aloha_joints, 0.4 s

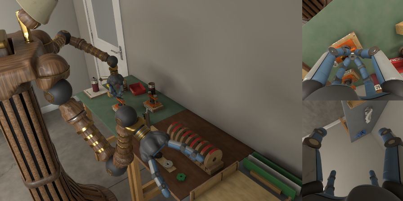R joints 51 31 15 132 -4 -107 -17, 369 -833 431, 37 -73 -57, 39 -44 81, 195, tips 0 -110 179, 109 0 179, 0 109 179, -109 0 179. L joints 68 92 -114 120 78 -68 -14, 544 365 132, 0 0 -100, -38 92 0, 23, tips 0 21 178, 21 0 178, 0 -21 178, -21 0 178. Torso joints 423. Base. Camera 14 -1404 1131, 36 78 -51, 89 -46 -7
[1.194, 1.603, -1.997, 2.092, 1.370, -1.187, -0.247, 0.12, 0.000, 0.021, 0.178, 0.021, 0.000, 0.178, 0.000, -0.021, 0.178, -0.021, 0.000, 0.178, 0.899, 0.536, 0.261, 2.307, -0.064, -1.861, -0.289, 1.00, 0.000, -0.110, 0.179, 0.109, 0.000, 0.179, 0.000, 0.109, 0.179, -0.109, 0.000, 0.179, 0.423, 0.000, 0.000, 0.000]

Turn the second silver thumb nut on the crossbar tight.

[1.171, 1.663, -2.032, 2.097, 1.404, -1.126, -1.019, 0.04, 0.000, 0.015, 0.174, 0.011, 0.001, 0.173, 0.001, -0.013, 0.173, -0.011, -0.001, 0.173, 0.900, 0.544, 0.261, 2.306, -0.065, -1.869, -0.290, 1.00, 0.000, -0.110, 0.179, 0.109, 0.000, 0.179, 0.000, 0.109, 0.179, -0.109, 0.000, 0.179, 0.420, 0.000, 0.000, 0.000]
